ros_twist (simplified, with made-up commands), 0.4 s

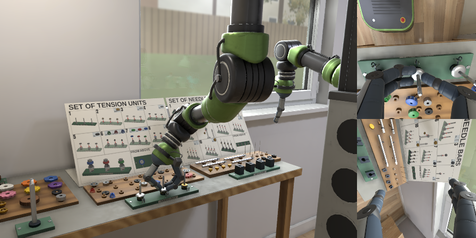R 457 -266 256, 69 -8 -72, 72 4 69, 126, tips 0 -75 146, 12 74 147, -12 74 147. L 383 237 24, 1 4 -100, 11 99 4, 10, tips 0 17 128, 12 -9 131, -12 -11 130. Base. Camera -420 669 423, 84 -50 -19, -51 -86 2

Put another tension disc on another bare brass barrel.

right_twist: {linear: {x: 0.000, y: 0.000, z: 0.000}, angular: {x: 0.00, y: 0.00, z: 0.00}}
right_gripper: {position: 0.126}
right_thumb: {thumb_x: 0.000, thumb_y: 0.000, thumb_z: 0.000}
right_index: {index_x: 0.000, index_y: 0.000, index_z: 0.000}
right_middle: {middle_x: 0.000, middle_y: 0.000, middle_z: 0.000}
left_twist: {linear: {x: 0.000, y: 0.000, z: 0.000}, angular: {x: 0.00, y: 0.00, z: 0.00}}
left_gripper: {position: 0.016}
left_thumb: {thumb_x: 0.000, thumb_y: 0.014, thumb_z: 0.003}
left_index: {index_x: 0.000, index_y: -0.015, index_z: 0.003}
left_middle: {middle_x: 0.000, middle_y: -0.009, middle_z: 0.002}
cmd_vel: {linear: {x: 0.000, y: 0.000}, angular: {z: 0.000}}
